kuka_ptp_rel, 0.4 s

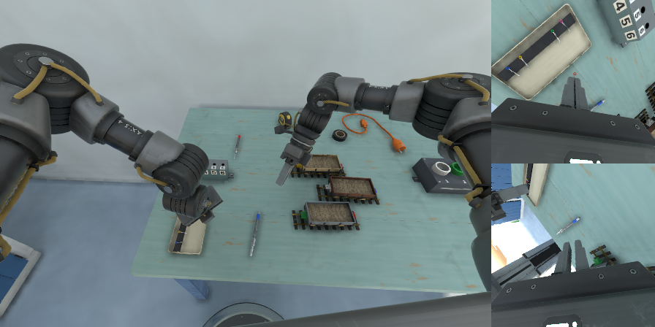R joints 87 30 -103 83 -68 36 -82, 491 -158 955, -42 44 -79, 60 -52 -61, 9. L joints 97 4 -126 121 -58 -31 52, 441 72 903, 34 -9 -94, 45 -86 24, 1. Torso joints 793. Base. Head -6 50. Camera 127 -9 1484, 64 -7 -76, -11 -99 0

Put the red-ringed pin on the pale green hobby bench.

R: PTP_REL {A1 -5.40, A2 -1.88, A3 5.72, A4 -1.08, A5 3.00, A6 2.01, A7 9.81}
R: GRIP(9.4)
L: PTP_REL {A1 -0.98, A2 1.24, A3 -0.49, A4 2.38, A5 6.15, A6 -9.53, A7 -17.10}
L: GRIP(0.0)
